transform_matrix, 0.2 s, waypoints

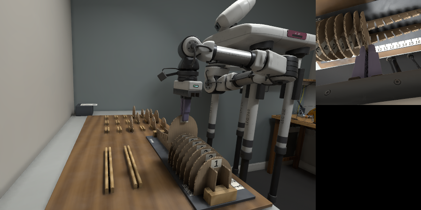R 591 313 167, 0 1 -100, 1 -100 -1, 3. Base. Camera 842 786 286, -31 -94 -16, -95 30 5
matrix: 1.000 0.009 0.001 0.591 0.009 -1.000 0.007 0.313 0.001 -0.007 -1.000 0.167; gripper: 0.003
base: 0.000 0.000 0.000

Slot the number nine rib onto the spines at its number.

matrix: 1.000 0.009 0.003 0.592 0.009 -1.000 0.004 0.312 0.003 -0.004 -1.000 0.140; gripper: 0.000
base: 0.000 0.000 -0.001
